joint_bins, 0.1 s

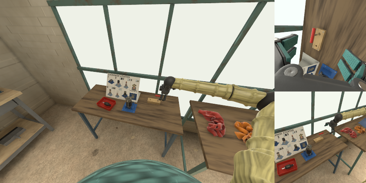R joints 91 62 81 115 -117 -70 -11, 762 -315 234, 44 -5 -90, -84 33 -43, 112. Torso joints 781. Camera 135 -10 819, 76 -8 -64, -10 -99 0

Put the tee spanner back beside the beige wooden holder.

done
